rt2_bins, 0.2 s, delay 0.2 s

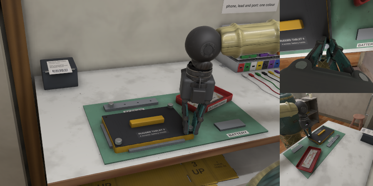R 571 -97 49, 0 1 -100, -38 -93 0, 13. Camera -31 285 513, 82 -31 -47, -33 -94 5

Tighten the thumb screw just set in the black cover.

0 128 128 128 129 128 46 237
